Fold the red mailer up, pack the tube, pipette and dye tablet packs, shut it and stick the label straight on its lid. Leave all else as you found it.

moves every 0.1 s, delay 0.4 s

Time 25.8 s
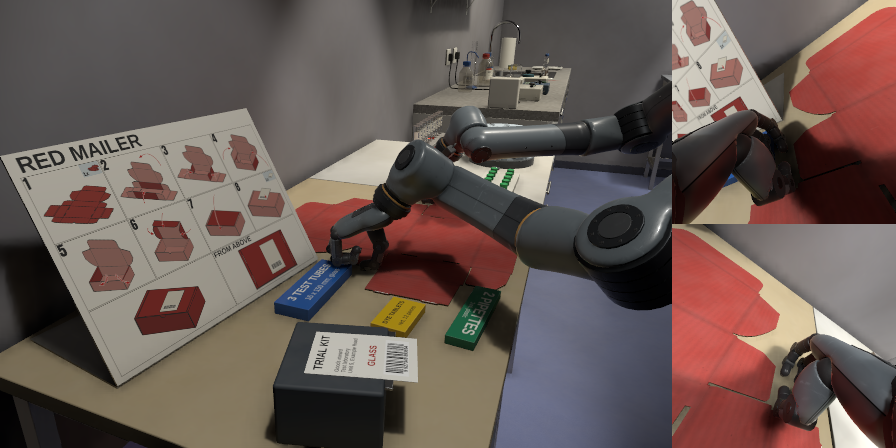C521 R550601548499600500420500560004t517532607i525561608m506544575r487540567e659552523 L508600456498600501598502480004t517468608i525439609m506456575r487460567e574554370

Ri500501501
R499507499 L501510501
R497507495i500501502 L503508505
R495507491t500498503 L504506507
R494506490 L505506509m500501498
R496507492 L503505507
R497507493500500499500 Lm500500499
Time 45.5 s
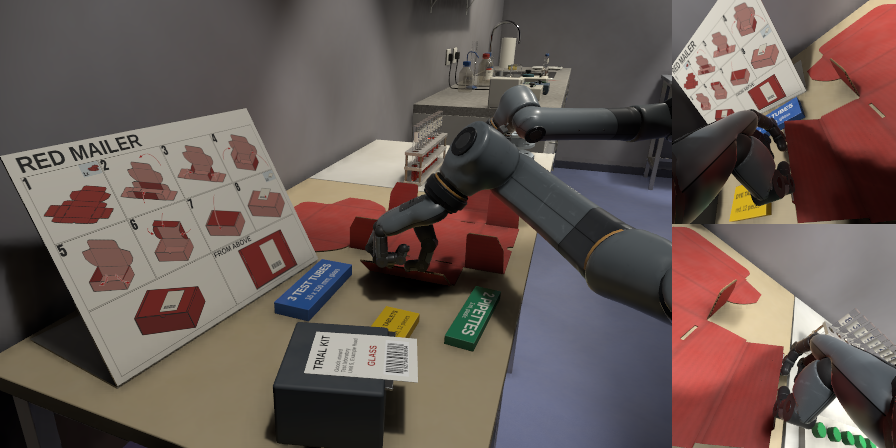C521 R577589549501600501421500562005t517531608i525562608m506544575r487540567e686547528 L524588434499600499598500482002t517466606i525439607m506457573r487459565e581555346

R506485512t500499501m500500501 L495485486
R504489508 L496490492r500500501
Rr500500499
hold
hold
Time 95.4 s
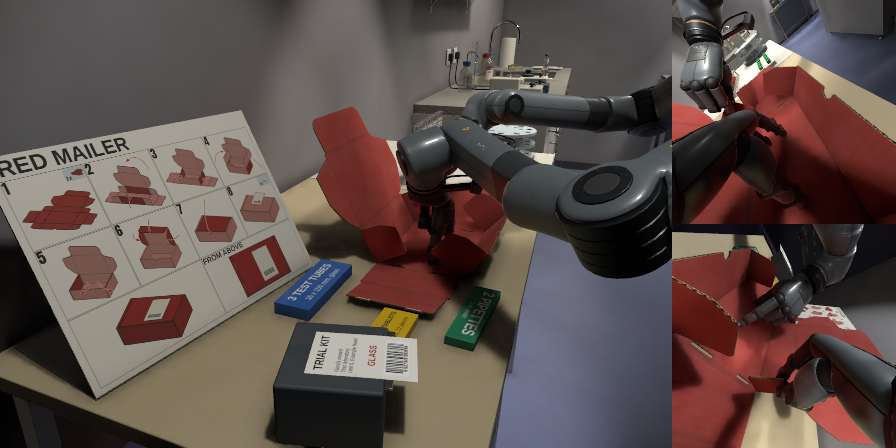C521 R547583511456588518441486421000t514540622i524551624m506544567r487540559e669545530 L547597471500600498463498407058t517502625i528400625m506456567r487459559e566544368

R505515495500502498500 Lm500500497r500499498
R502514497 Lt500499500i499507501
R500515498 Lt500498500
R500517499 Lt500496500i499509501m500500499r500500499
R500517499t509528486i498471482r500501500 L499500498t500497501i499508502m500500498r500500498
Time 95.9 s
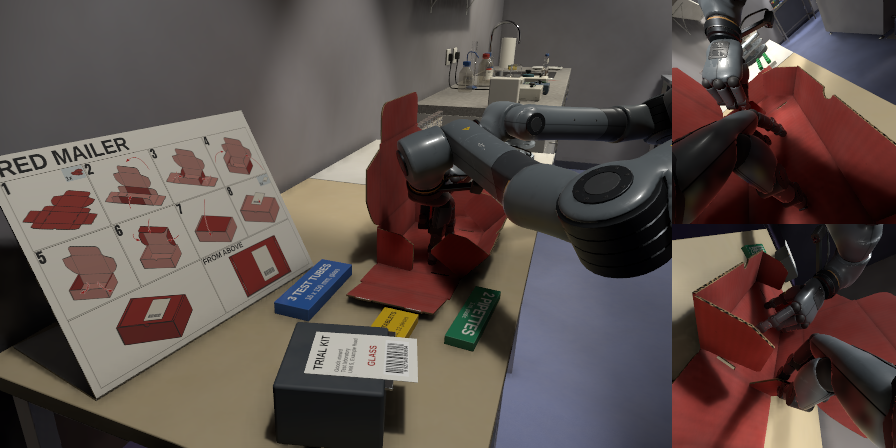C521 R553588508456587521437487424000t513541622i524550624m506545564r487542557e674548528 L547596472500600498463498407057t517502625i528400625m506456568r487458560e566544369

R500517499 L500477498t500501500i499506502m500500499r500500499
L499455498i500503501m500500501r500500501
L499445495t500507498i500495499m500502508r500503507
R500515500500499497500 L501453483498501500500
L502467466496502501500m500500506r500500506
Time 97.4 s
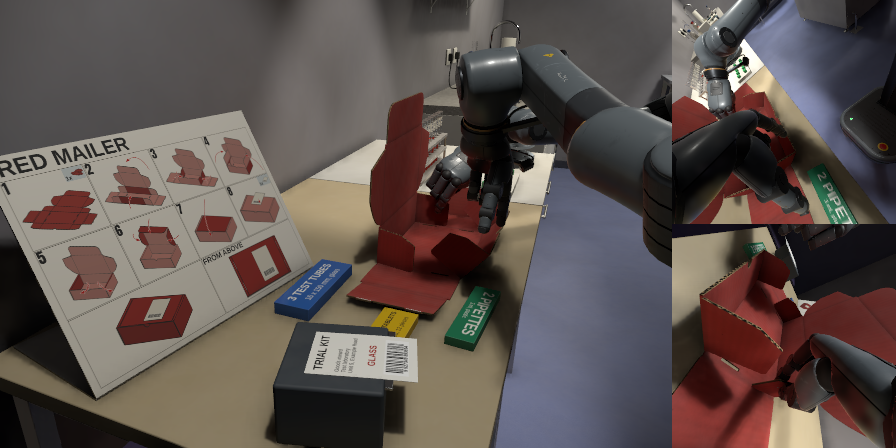C521 R553589507455587521437486424000t510540622i524549624m506545564r486543557e675549528 L560570431489597477459474412061t516507623i528402625m506456575r487460567e568528335

hold
hold
hold
L496502501
L496503502
hold
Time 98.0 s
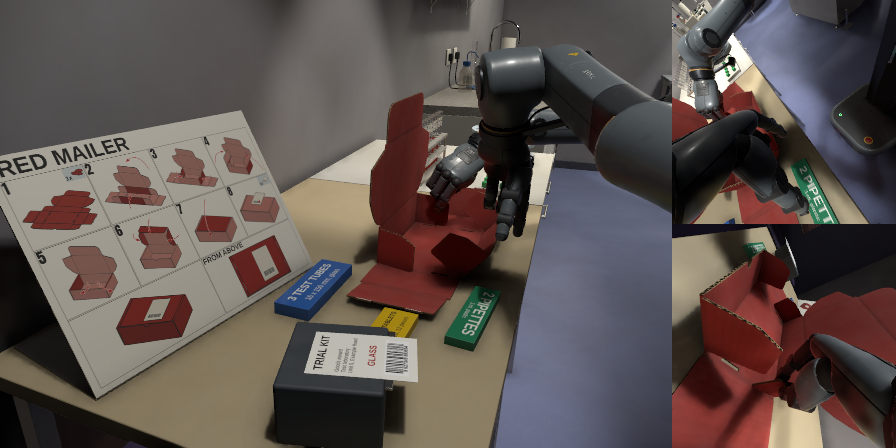C521 R553589507455587521437486424000t510540622i524549624m506545564r486543557e675549528 L562570427488596474459472413061t516507623i528402625m506456575r487460567e569527333

L497501501
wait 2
Lt507496502i500496499m500500502
Lt536475500i501488496m500499517r500501508
Lt557446486i503470485m500467546r500489536
Lt550423466i504464476m500414539r496445552
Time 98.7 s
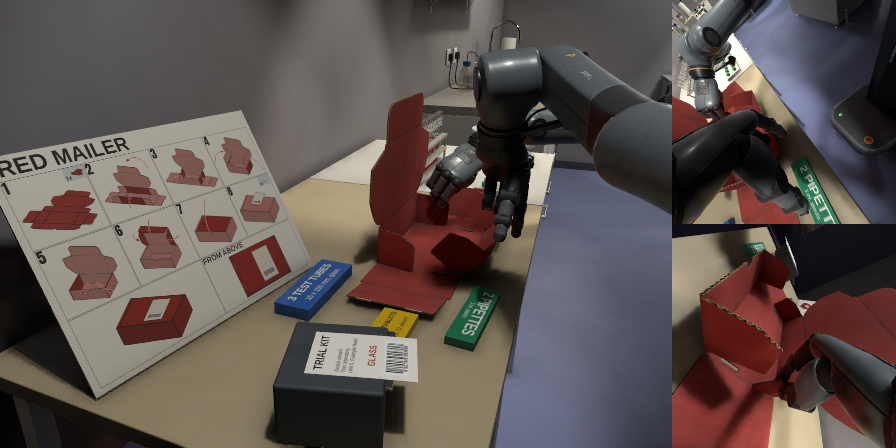C521 R553589507455587521437486424000t510540622i524549624m506545564r486543557e675549528 L561570427488596474459472413061t516507623i528402625m506456575r487460567e569527333

Lt514417453i503473480m500396507r492402525
Lt487440463m500424480r492412497
Li501493493m500476486
Lt486489494i500500499m500497497r498485488
Lt495497499i498518510m500512508r500498497
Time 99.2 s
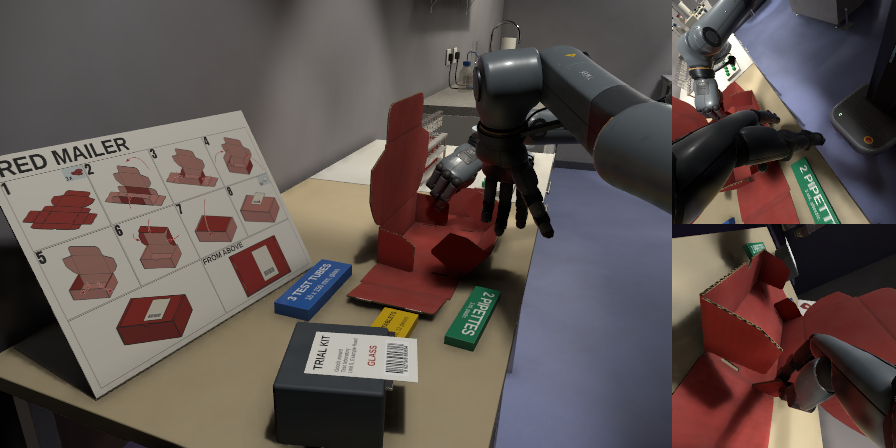C521 R553589507455587521437486424000t510540622i524549624m506545564r486543557e675549528 L561570427488596474459472413042t581430594i532365604m506379623r483409621e569527333

Lt502503502i496542513m500533512r502519510
Lt505505504i495549503m500551506r504545512
Li496539494m500545498r504548504
Lt503504503m500529492r503537495
Lr502518494
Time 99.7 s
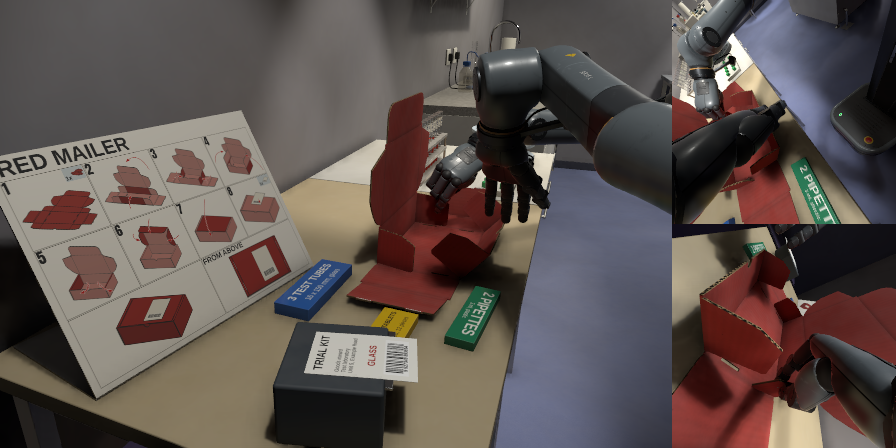C521 R553589507455587521437486424000t510540622i524549624m506545564r486543557e675549528 L561570427488596474459472413009t562399575i531380610m506366615r479365605e569527333

Lr501509497
L498502501r500504498
L495514501
L491532501
L485533504
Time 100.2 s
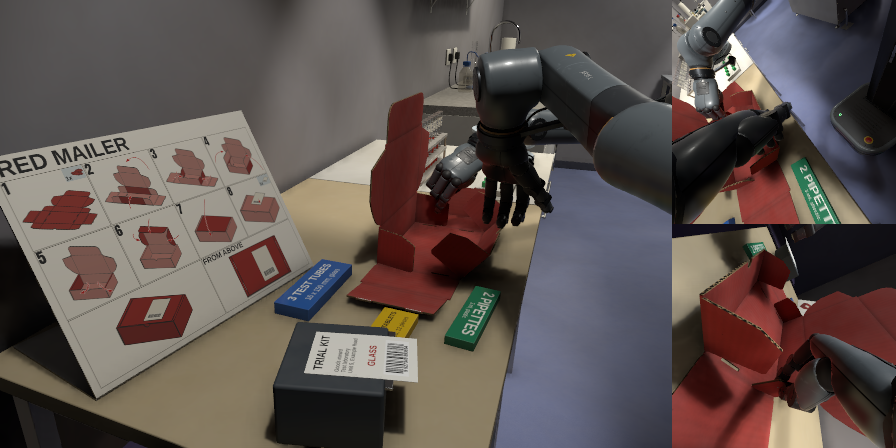C521 R553589507455587521437486424000t510540622i524549624m506545564r486543557e675549528 L561570427488596474459472413000t566405580i527419604m506415611r484419607e569527333

L478518509
L476505511
L478501510
L479502510
L479503510
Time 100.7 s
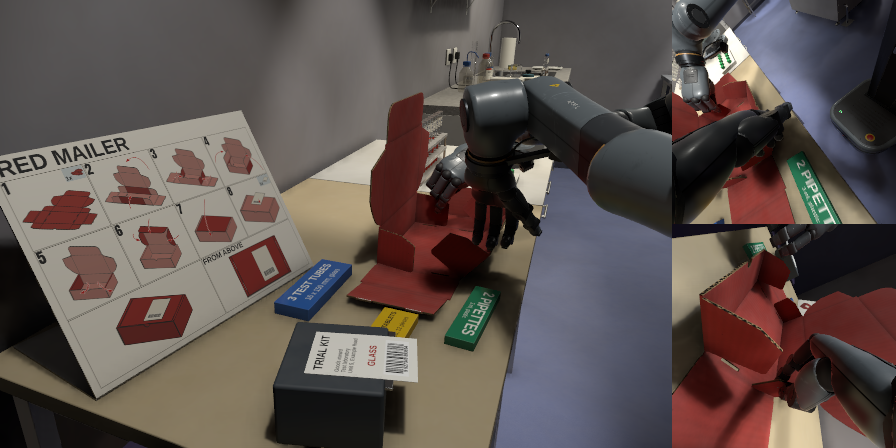C521 R553589507455587521437486424000t510540622i524549624m506545564r486543557e675549528 L556581429489596474459472413000t566405580i527419604m506415611r484421605e569531335

L479505509500499501500
L479507509501498502500
L479509509502497505500
L480510508502496507500m500499501
L482511506503495508500
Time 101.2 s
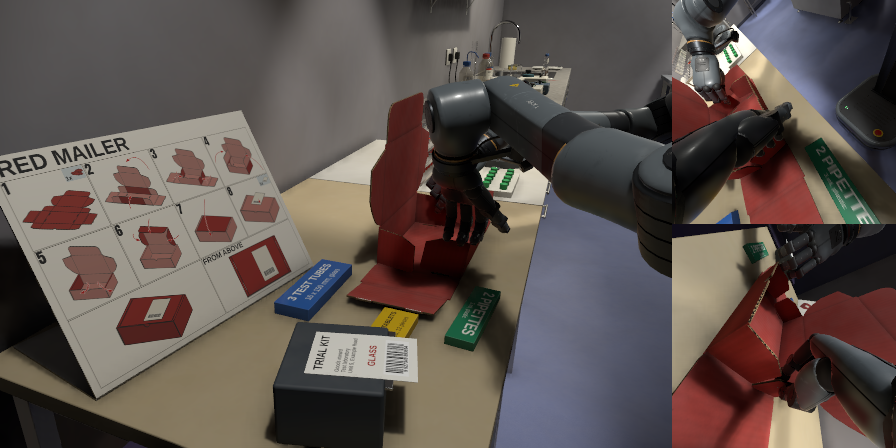C521 R553589507455587521437486424000t510541621i524549624m506545564r486543557e675549528 L546581434488596475459472413000t566405580i527419604m506416610r484421606e566532342

L483511506503495508500
L482511505502496507500m500497503
L482510506501497505500
L482509505i500499502m500499500
L484509505i500498503m500501499
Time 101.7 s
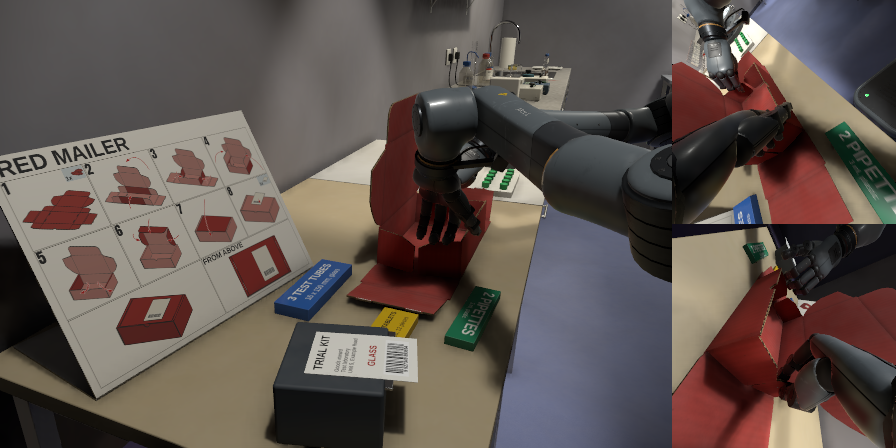C521 R553589507455587521437486424000t510541621i524549624m506545564r486543557e675549528 L537583438478596480468474409000t566405580i527420604m506416610r484421606e566533343

L489509505
L494508503
L495509501i500498501
Lm500497501
hold
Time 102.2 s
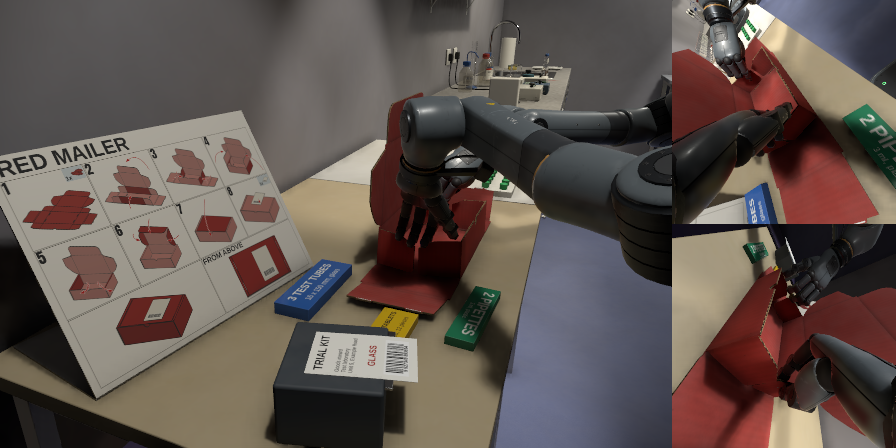C521 R553589507455587521437486424000t510541621i524549624m506545564r486543557e675549528 L530585441475595482471475408000t566405580i527419605m506417610r484421606e565534346

Lm500496502
L496508500i500499500
Lm500496502
Lm500495503
R500513501 L497508501
R501509503 L497507503m500494503
R502508506 L499507506
R504508510 L501508510m500493503
R505508513 L504508512
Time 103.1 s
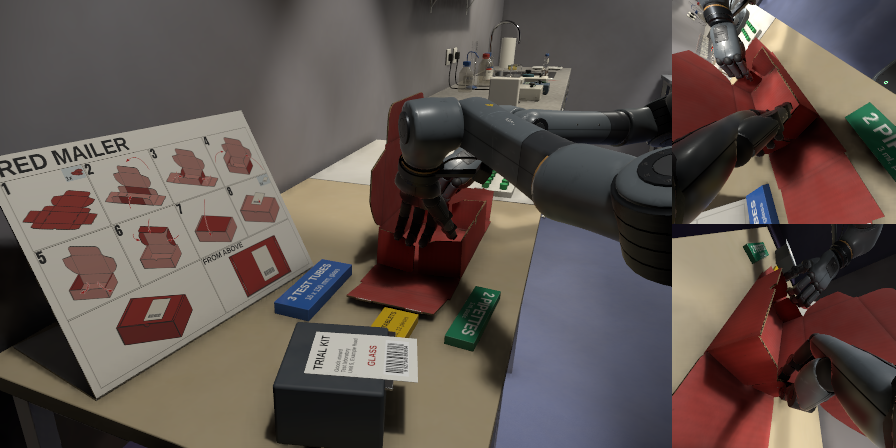C521 R553589507455587521437486424000t510541621i524549624m506545564r486543557e675549528 L530585441474595483471476408000t566405580i527419605m506417610r484421606e565535346

R506508514 L505508514
R507507514 L506508514m500491503
R506507514 L506508514m500489503
R504507512 L506508512m500487503
R503507509 L505509509
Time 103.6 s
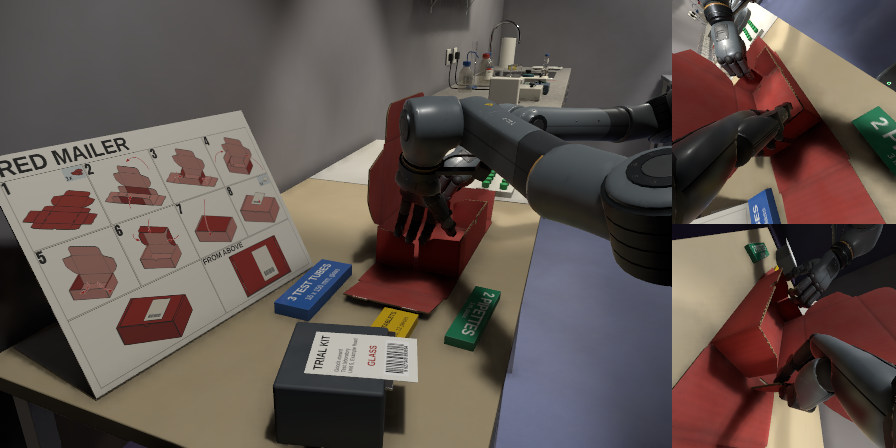C521 R554589511456587521437487423000t510541621i524548623m506545564r486543557e677546530 L531585445474595483472476407000t566405580i527419605m506419611r484421606e565535350

R501507506 Lm500486502
L502509503
Lm500485502
Lm500484503
Li500500501m500483503
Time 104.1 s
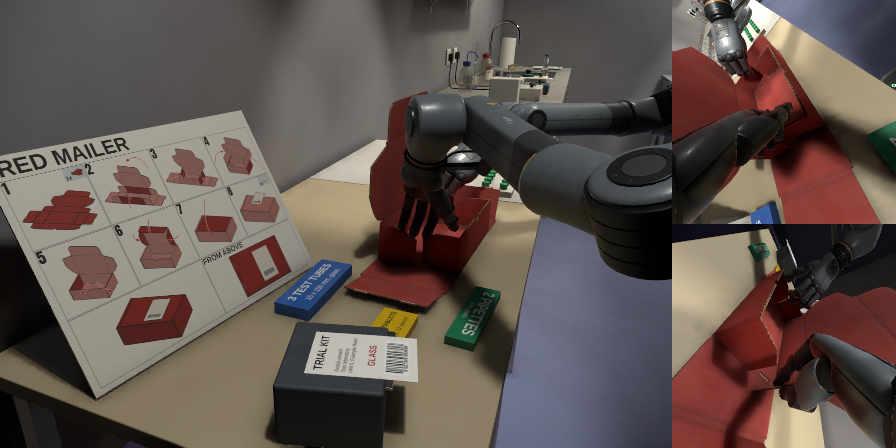C521 R557589516456588521437487423000t509541621i524547623m506545564r486543557e679544531 L533585450474595482472475407000t566405580i527419605m506420610r484421606e564536353

R499508501501500498500 L498509498
R499509497502500498500 L496509495497501499500
R498509493502501498500 L494509493497502499500m500489503
R496510491500503498500 L492510492497502500500
R494510490498506499500 L491511491497502500500m500494503
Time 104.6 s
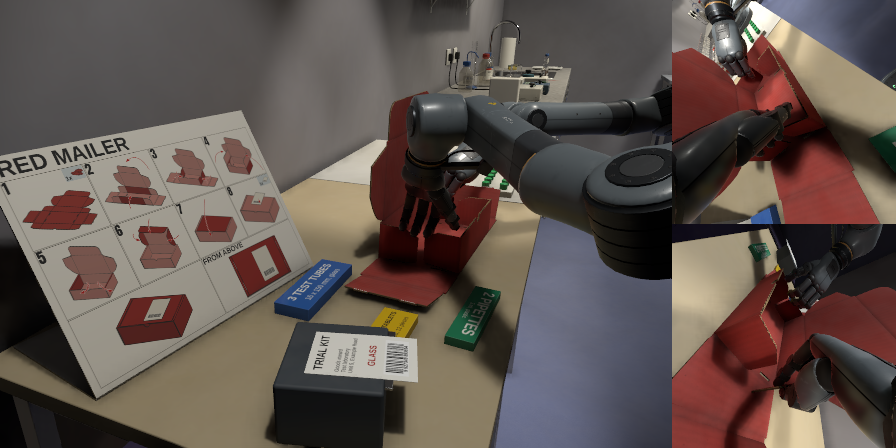C521 R557589516456588521437487423000t509542621i524547623m506545564r486543557e679544531 L533585451474595483472476407000t566405580i527419605m506415610r484421606e564536353

R492509488496509501500 L490511490497502500500m500497503
R492509489496508501500i498475484 L490511491m500500502
R494509493497504500500 L492511493m500502502
R497509498500499498500 L495511495m500504501
R501509502502494497500 Lm500506501
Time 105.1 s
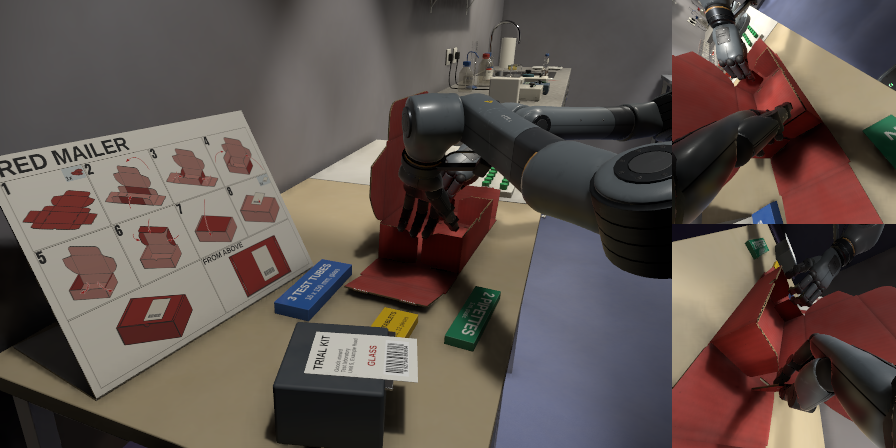C521 R557589513458587523432486428000t509540621i524547623m506545564r486543557e679549527 L532584448474595485467477408000t566405580i527419605m506406611r484421606e564535351

R501509503503493497500 Lm500507501
R501509503 L498510498m500507500
L498510498m500508500
R500509501 Lm500508500
R500509501 L498510498m500508500
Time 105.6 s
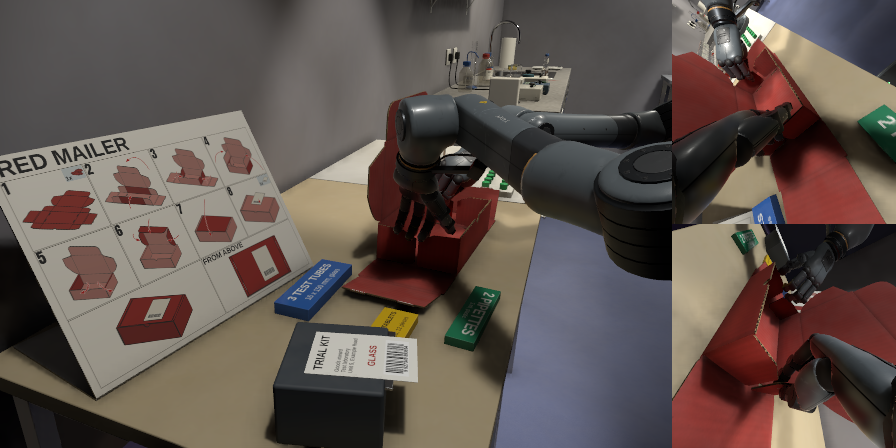C521 R556589512457587523431485429000t509540621i524547623m506545564r486543557e679549528 L530585446474595485467477408000t566405580i527420605m506409612r484421606e564535350

L497510497i500498501m500508500
hold
Lm500507500
Lm500506499
Rt509524490i498479488 L496510496
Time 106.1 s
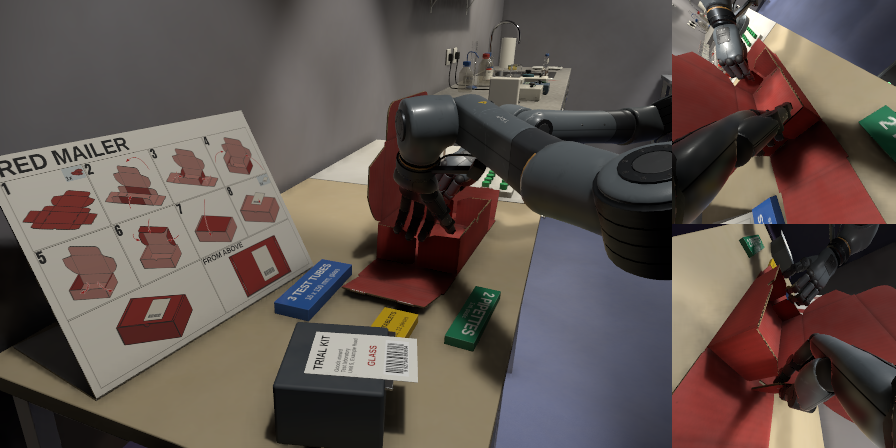C521 R556589512457587523432485428000t509540621i524547623m506545564r486543557e679548528 L530585447474595486467477408000t566405580i527420605m506414611r484421606e564535351

R499507499t504509497i500492496
R499506499t500499500i500501500 L497509497496499500500
R498504498500499498500i500501500
R497501498501499498500 Lm500502501
R497493500501499499500t501500500 L497509497m500499502
R498485501t501499500i500501500 Lm500497502
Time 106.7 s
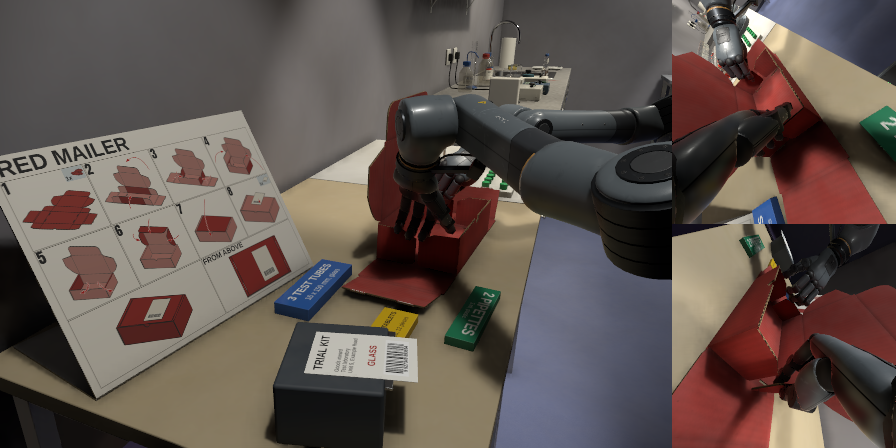C521 R556589512457587523432486428000t509540621i524548623m506545564r486543557e679548528 L530585447474595485467477409000t566405580i527419605m506417610r484421606e564535351

R501475502499499499500t504491500i501511500m500499504r500499503 Lm500495502
R506470503496498498500t506495501i501509500m500499506r500499505 Lm500494502
R513471514491494495500t506492501i501511501m500499507r500498506e506483510 Lm500494502
R518476525485489492500t504491501i501511501m500500506r500498506e503493504 Lm500494502
R521482534481486491500t502494501i501507501m500500505e496500500
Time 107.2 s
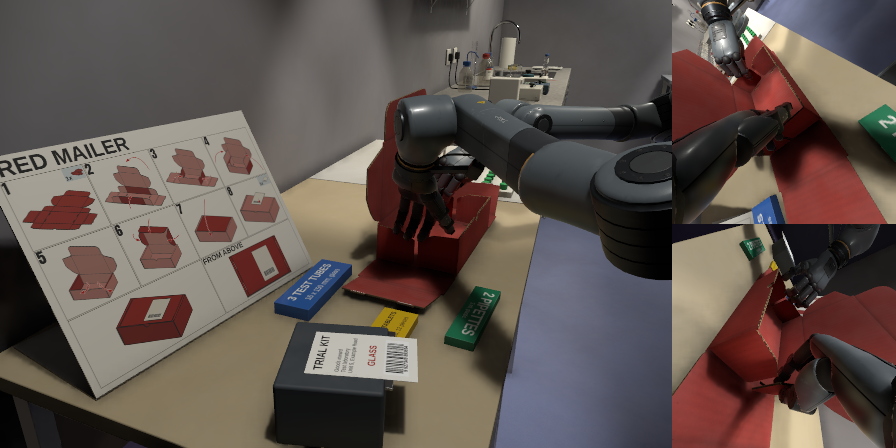C521 R556584511458588523433487427000t509537622i524550624m506545564r486543557e678545530 L529585447474595485467477409000t566405580i527419605m506421610r484421606e564535351

R523492544478484490500t501495501i500506501r500500503e487498502
R524504549477483490500i500503500m500500502r500500502 Lm500498502
R523518546478484491500 Li500499500
R518524534483488493500i500501500
R509518518491494496500
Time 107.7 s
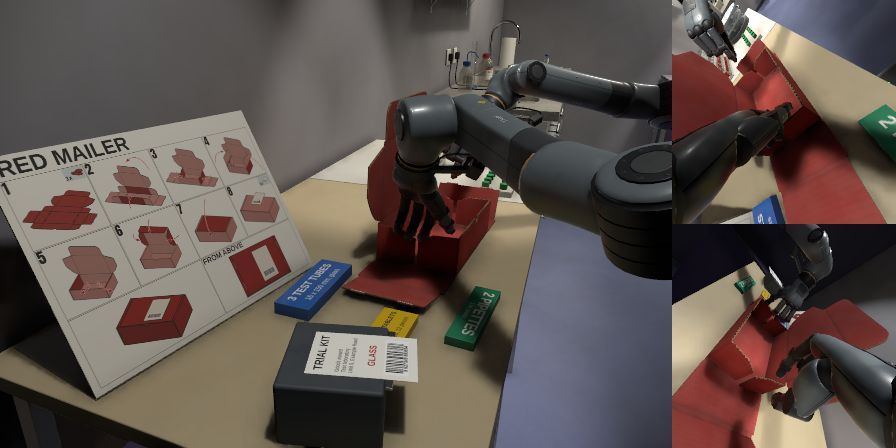C521 R566571522467594496444477421013t516525623i525566625m506544573r487540565e678541533 L530585447474595485467477409000t566405580i527419605m506415611r484421606e564535351

R502510506 L497510496
R499505501 Lm500499501
Li500500501m500500501
Lm500501501
hold
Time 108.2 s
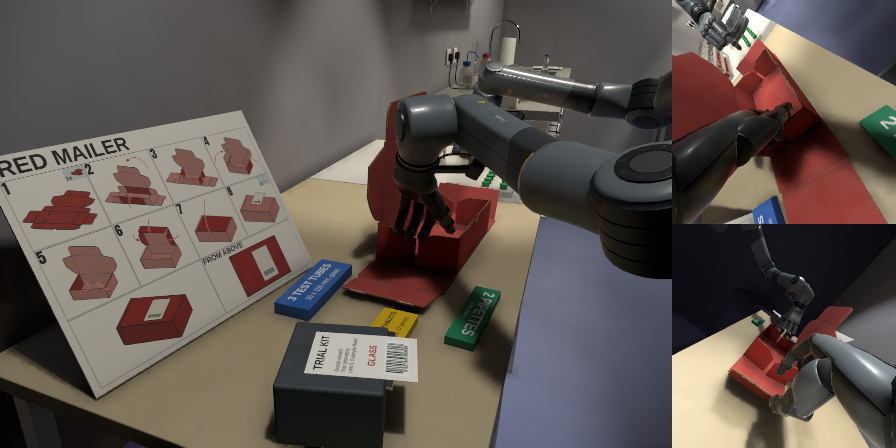C521 R576578538481591464457459420017t516523624i526569625m506544574r487540566e668541533 L530585447474595486466477409000t566405580i527419604m506414611r484421606e564535350

Lm500502501
hold
R497503502 Lm500502501
hold
hold
Lm500501501
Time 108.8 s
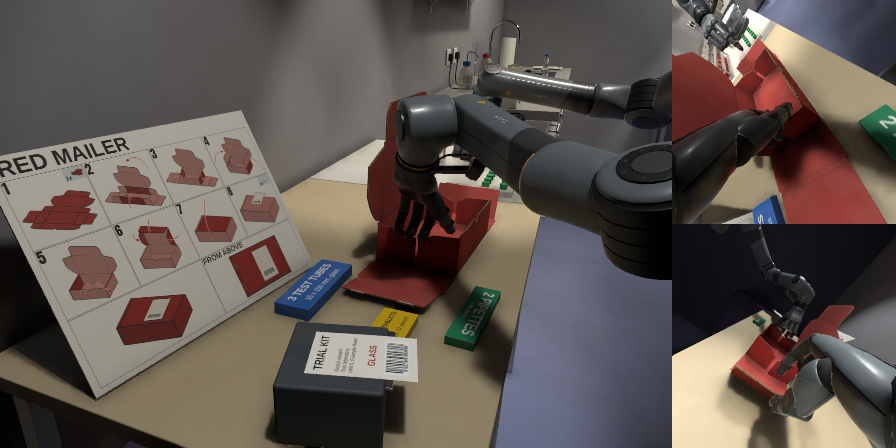C521 R576579538481591464456460420017t516523624i526569625m506544574r487540566e668541533 L530585447474595486467477409000t566405580i527419605m506414611r484421606e564535350

R498502501 L498510498
Li500498501
R499507500
R501517497
R501521495499500500500t501502500i500499500
R498517494
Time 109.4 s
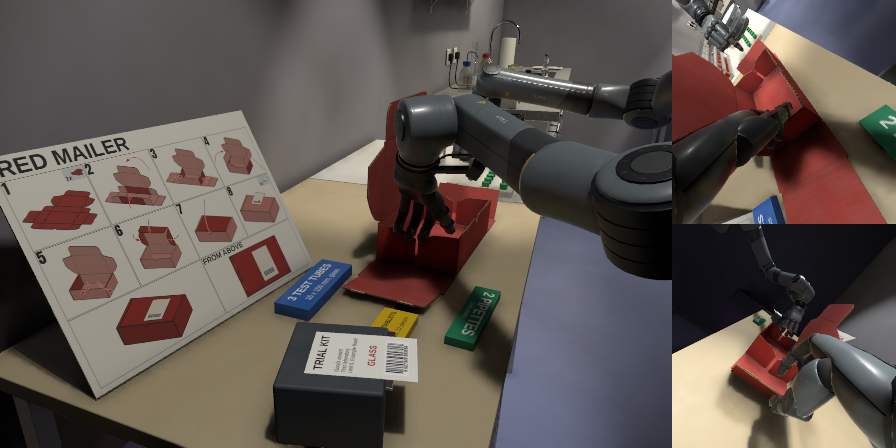C521 R576579538481592464456460420017t516523624i526569625m506544574r487540566e667541533 L530585447474595486467477409000t566405580i527419605m506416611r484421606e564535351

R495512494t501503500i500498500
R494509493t500508498i499492498m500500499r500500499
R494507492t500501500i500498500m500500501r500500501 Lm500499501
R494506492t500508498i499492498m500500499r500500499
R495505494t500499501i500501501m500500501r500500501
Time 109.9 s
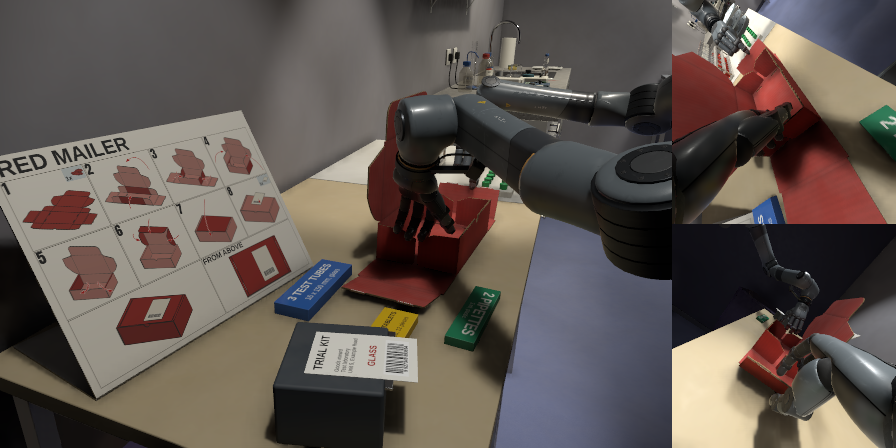C521 R577587536481591463457459420014t517525624i525568625m506544574r487540566e667544531 L530585447474595486467477409000t566405580i527419605m506416611r484421606e564535351

Rt500502501i500497501 Lm500499500
Rt500501501i500499501 Li500499500
Rt500504500i500495500
Rt500506500i500494500
Rt500505500
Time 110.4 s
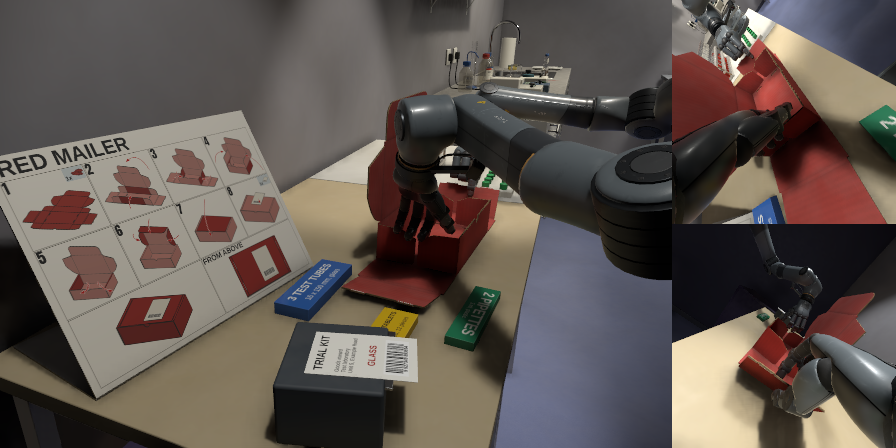C521 R575589532481591464457459420007t517530623i525563625m506543575r487540567e667545530 L530585447474595486467477409000t566405580i527419605m506416611r484421606e564535351

Rt500505500i500494500 L498509498m500498502
Rt500505500i500494500 Li500500501
Rt500503500i500496500
Rt501513495i499487494m500500498r500500498
Rt503525489i498476487m500500497r500500497 Li500499501
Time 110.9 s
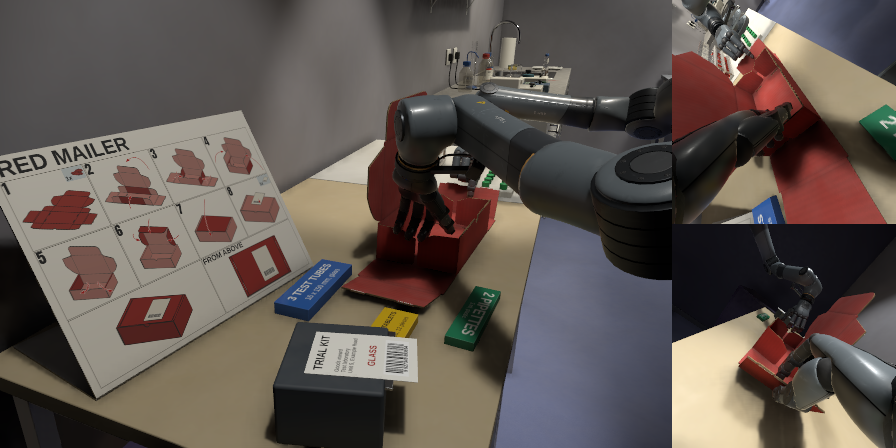C521 R575589532481591464457459420000t517536624i524556625m506544575r487540567e667545530 L530585447474595485467477409000t566405580i527419604m506416610r484421606e564535351

Rt505533483i498469480
R496496497504500497500t505531484m500500497r500500497 Lm500498502
R491488488512500493500t505531484i497468480m500500497r500500497
R488480481518499491500m500500497r500500497
R486477477520499490500m500500497r500500497 Li500499501
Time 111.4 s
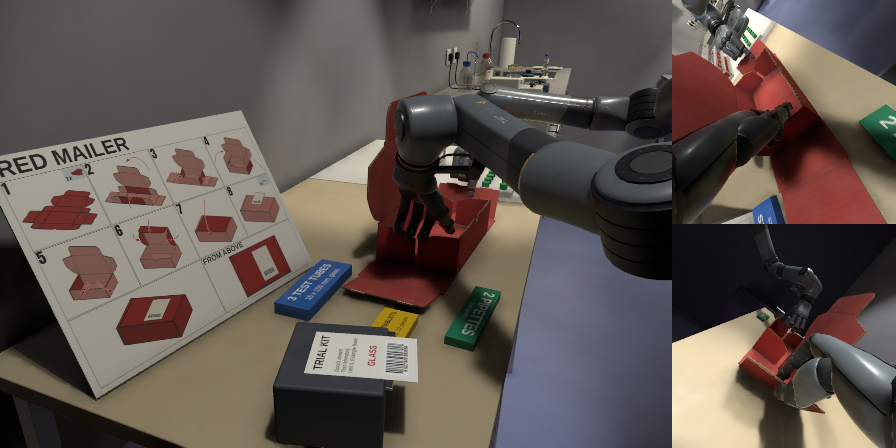C521 R575589532481591463456459420000t516539623i524553625m506544573r487540564e667545530 L530585447474595485467477409000t566405580i527420604m506416611r484421606e564535351

R485477476518499490500
R485479475516500491500m500500497r500501497 Li500499501
R484482475513499493500
R484485474511499494500t505528486m500500497r500501498
R482488471509499494500 L498511497i500499500
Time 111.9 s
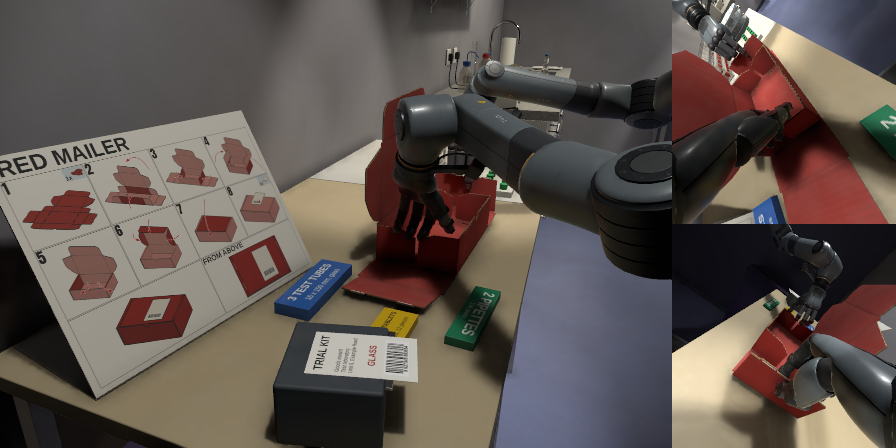C521 R570579524496600491452491413000t516541622i524553625m506544568r487540560e666539534 L529585447474595486467477409000t566405580i527419605m506415611r484421606e564535351

R481491469509499494500m500501498r500501499 L498511496
R480496468510499493500
R480501467512499493500 Lm500500501
R485503474510499494500 Lm500501501
R491504486
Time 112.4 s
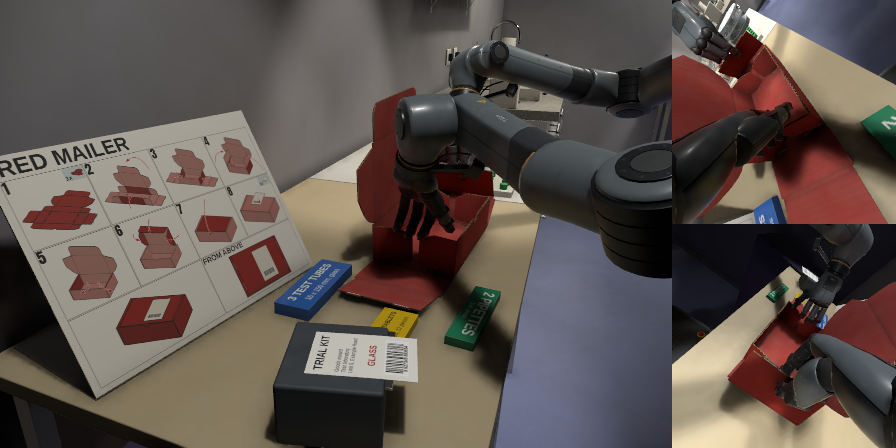C521 R563571511509599514452516414000t516541622i524553625m506544564r487542557e654534534 L530585447474595486467477408000t566405580i527419605m506414612r484421606e564535351

R501504504496499501500t503515494i499482492 Li500500501m500502500
R511503523488499505500t500499500i500499500e528501512
R517504534484499507500i500501500e539503514 Lm500502500
R518505536484499507500t500499500i500501500 L499511498m500502501
R514502529487499506500
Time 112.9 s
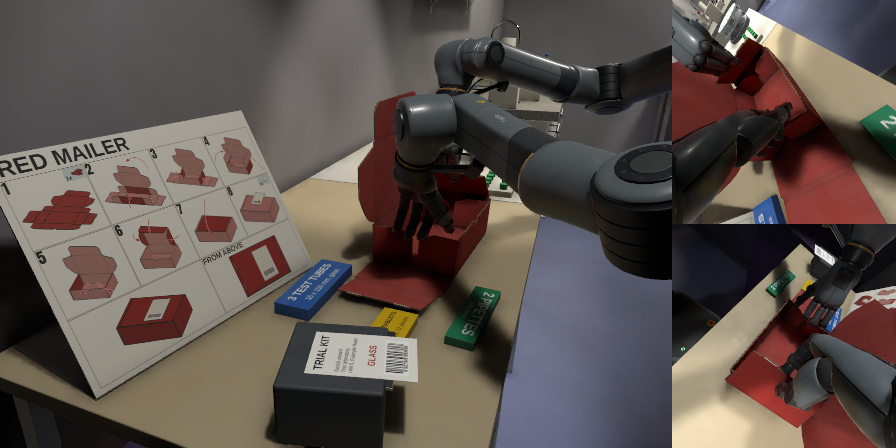C521 R558570502515595527454531417000t516541622i524554625m506545564r487542557e643533530 L529585447474595486467477408000t566405580i527419605m506414611r484421606e564535351

R508495519491500504500
R505488513491500504500t500495500i500505499m500500501r500500501
R505483514488500506500t501487500i501512498m500499505r500499505
R506485518486500507500t501493500i501506499m500500506
R508493523485500507500t501492501i501507500m500499507r500499505 Lm500500501
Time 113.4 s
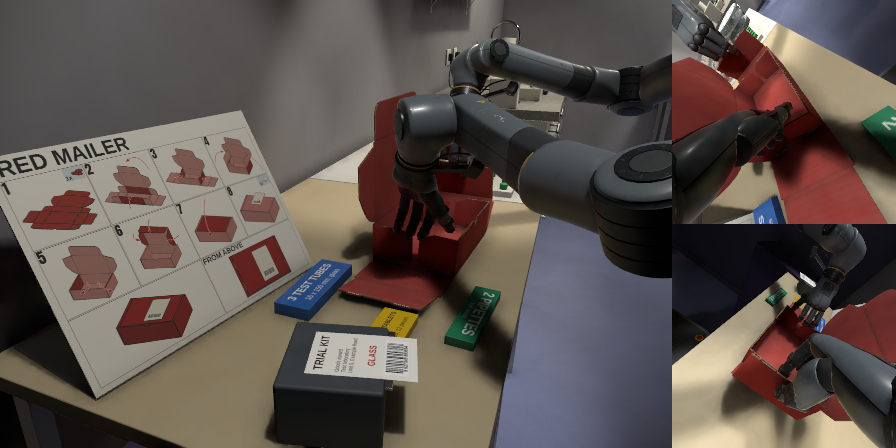C521 R566570516503600504453505412000t516538623i524556626m506545564r487542557e660534535 L530585447474595485467477408000t566405580i527419605m506416611r484421606e564535351

R509502524485500507500t500495501m500500506r500499505
R509508524485500508500t500490501i501509501
R509510524485500508500t500494500i500505500
R509511524485500507500t500491500i501508500m500500501r500500501 Lm500499501
R506509519488500505500t500491500i501509500m500500501r500500501
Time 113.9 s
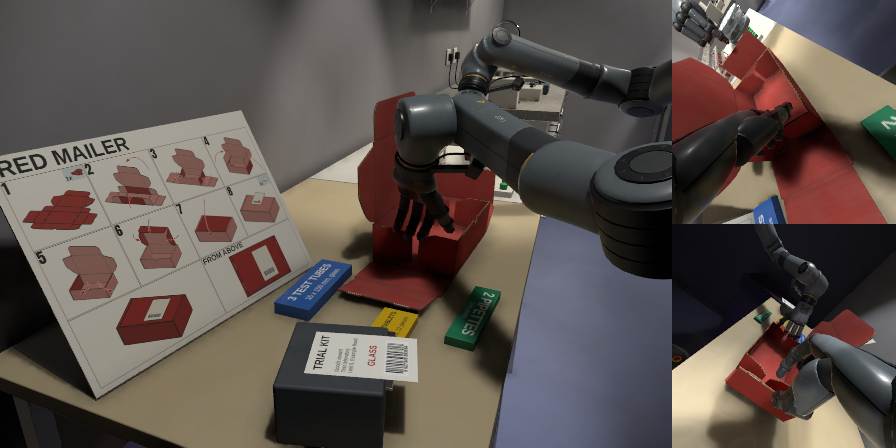C521 R570564525490597479454477414011t517527623i525566624m506543572r487541564e667536536 L529585447474595486467477408000t566405580i527419605m506416611r484421606e564535351

R502505509 Li500499501
R499502502499500500500 L498510496
hold
hold
R497501500 L498510496
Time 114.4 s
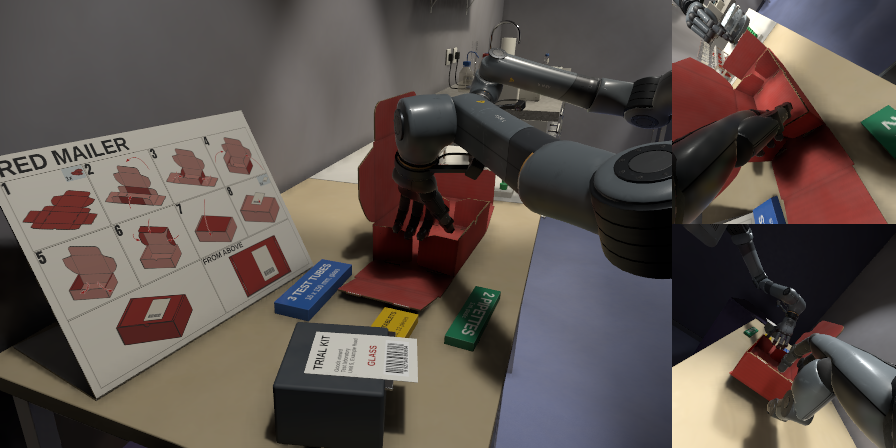C521 R575568534479588458458453422030t517514624i526579625m506544575r487540566e668540533 L530585447474595485467477409000t566405580i527419605m506415611r484421606e564535351

R497502500
R498506499498500501500 L497510494
R498510498496500502500t500499500i500501500 L495510492
R497512497494500503500 L494510490
R496511497495500503500 L494511491
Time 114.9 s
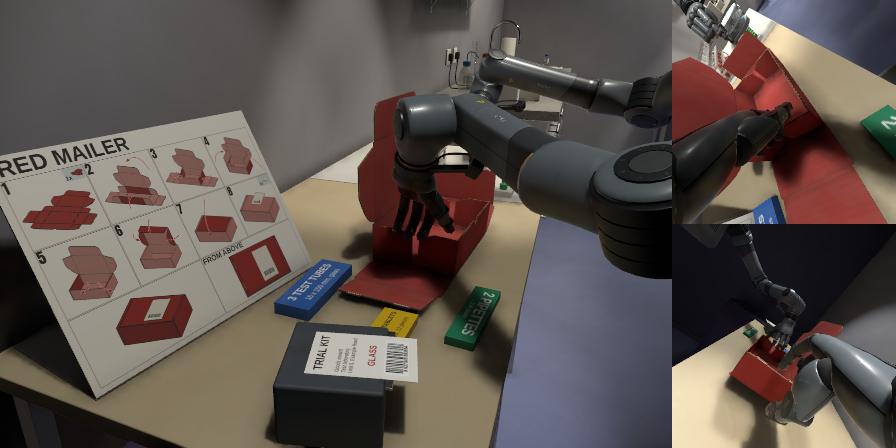C521 R574568534479589459458454422032t517513624i527580625m506544575r487540567e668540533 L529585447474595485467477409000t566405580i527419605m506415611r484421606e564535351

R497507498497500501500 L495511494
Lm500500501
R498502501
hold
hold
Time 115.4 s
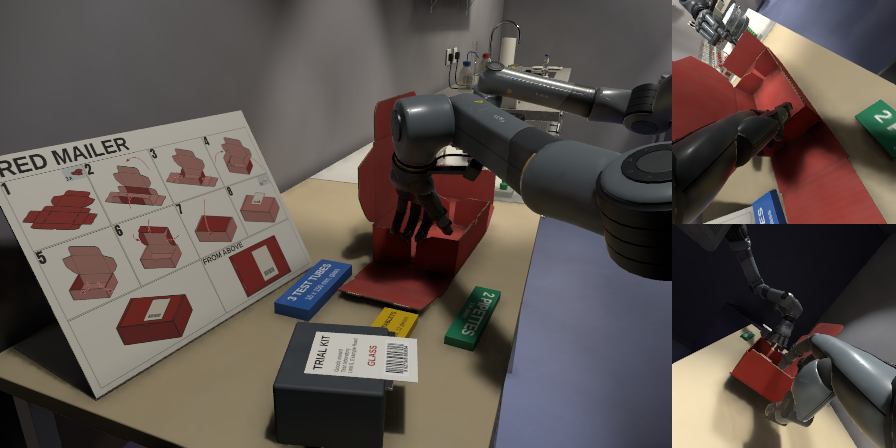C521 R574572532475584452460446426034t517512624i527581625m506544575r487540567e667543531 L528585444474595486467477409000t566405580i527419605m506416611r484421606e564535349

Li500498501m500498502
R497503501499500500500
R496511500496500502500
R495520499493500503500
R494522495492500504500 Lm500498501
R491517490492500504500t500501500i500499500
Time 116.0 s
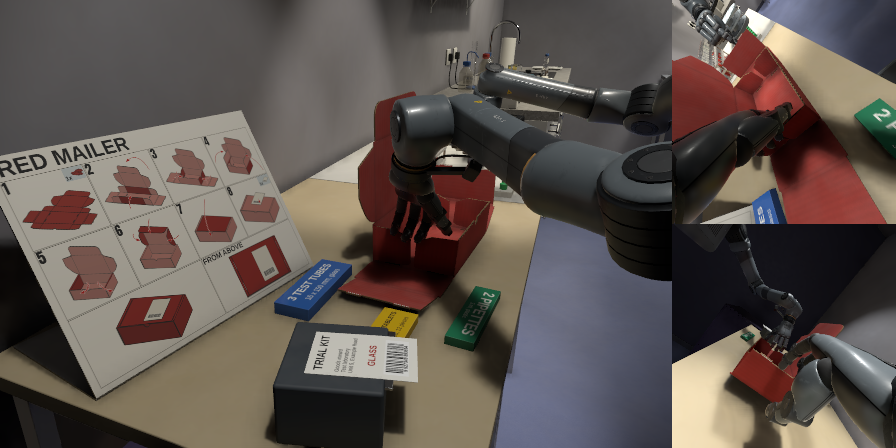C521 R574573532475584452460446426034t517512624i527581625m506544575r487540567e667544531 L528585444474595486467477409000t566405580i527419605m506416611r484421606e564535349

R488510485492500504500
R486505480493501504500t501500500i500499500e496508493 Lm500498501
R486503479493501504500t500499500i500501500
R487502478494500503500 L497510497
R486501479496500502500
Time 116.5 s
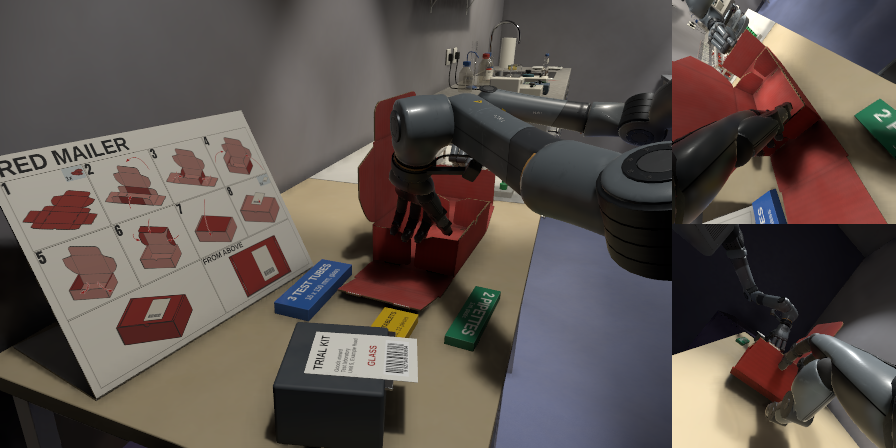C521 R571581528469574440464433435033t517513624i527580625m506544575r487540567e662549527 L528585445474595486466477409000t566405580i527419605m506416611r484421606e564535349

R486500479i500501500
R486501479501500499500i500501500
R487501480503500497500t500501500i500499500
R489502483506500496500i500499500
R490502486507500496500t500502500i500498500 Lm500500502
